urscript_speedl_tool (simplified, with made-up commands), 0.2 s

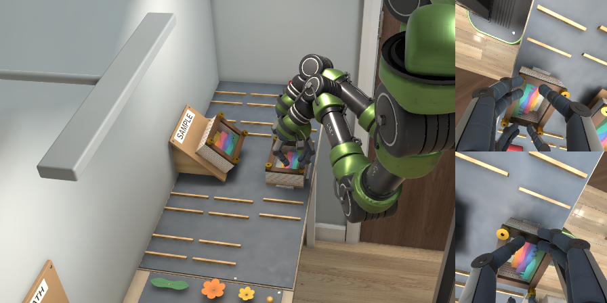R 104 1055 1327, -1 100 0, 98 1 20, 19, tips 0 -18 145, 12 18 146, -12 18 146. L 100 1032 1196, -1 100 1, -100 0 -4, 23, tips 0 21 146, 12 -20 147, -12 -19 147. Base. Camera 1128, -5 63 77, 100 8 0

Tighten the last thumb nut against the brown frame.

right: speedl(in_tool([0.000, 0.000, 0.000, 0.00, 0.00, 0.00]), a=5)
right: rq_move(214)
right: set_thumb([0.000, 0.000, 0.000])
right: set_index([0.000, 0.000, 0.000])
right: set_middle([0.000, 0.000, 0.000])
left: speedl(in_tool([0.016, -0.046, 0.000, -0.02, 0.03, -0.39]), a=5)
left: rq_move(209)
left: set_thumb([0.000, 0.000, 0.000])
left: set_index([0.000, 0.000, 0.000])
left: set_middle([0.000, 0.000, 0.000])
set_base([0.000, 0.000, 0.00])
